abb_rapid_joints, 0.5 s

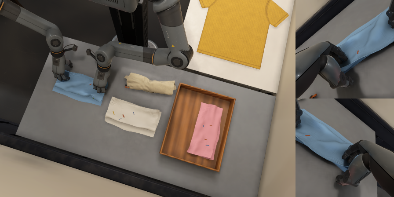R joints 59 66 -125 121 -12 -52 129, 373 -173 22, -8 7 -99, 100 1 -8, 50, tips 17 14 123, 27 79 124, 6 80 125, -16 80 121. L joints 29 40 -89 114 -5 -74 102, 369 18 21, -8 -7 -99, -100 -2 8, 51, tips 17 -13 123, 27 -80 125, 6 -80 124, -16 -80 121. Torso joints 768. Base. Camera 597 363 1165, -19 -7 -98, -32 95 0
T_ROB_R: MoveAbsJ [59.5,66.2,-125.3,121.4,-11.6,-51.7,129.2], vmax, fine, tool0;
T_ROB_R: g_MoveTo 49.6;
T_ROB_R: Set_thumb [16.8,13.5,123.5];
T_ROB_R: Set_index [26.5,79.5,124.5];
T_ROB_R: Set_middle [5.6,79.8,124.8];
T_ROB_R: Set_ring [-15.5,79.8,120.6];
T_ROB_L: MoveAbsJ [28.6,40.0,-89.0,114.0,-4.8,-74.3,101.6], vmax, fine, tool0;
T_ROB_L: g_MoveTo 50.5;
T_ROB_L: Set_thumb [16.7,-13.0,123.1];
T_ROB_L: Set_index [26.5,-79.7,124.8];
T_ROB_L: Set_middle [5.6,-80.4,123.8];
T_ROB_L: Set_ring [-15.5,-79.7,121.1];
Set_torso [768.3];
Set_base [0.0,0.0,0.0];

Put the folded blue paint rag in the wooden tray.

T_ROB_R: MoveAbsJ [59.5,66.1,-125.3,121.2,-11.3,-51.5,129.2], vmax, fine, tool0;
T_ROB_R: Set_thumb [16.9,13.5,123.5];
T_ROB_R: Set_index [26.3,80.0,124.5];
T_ROB_R: Set_middle [5.6,80.7,124.5];
T_ROB_R: Set_ring [-15.7,79.9,120.7];
T_ROB_L: MoveAbsJ [28.6,39.9,-88.9,113.9,-4.5,-74.1,101.5], vmax, fine, tool0;
T_ROB_L: g_MoveTo 50.6;
T_ROB_L: Set_thumb [16.8,-13.0,123.1];
T_ROB_L: Set_index [26.1,-79.9,124.8];
T_ROB_L: Set_middle [5.6,-79.8,124.7];
T_ROB_L: Set_ring [-15.1,-79.9,121.2];
Set_base [-11.6,0.0,0.0];
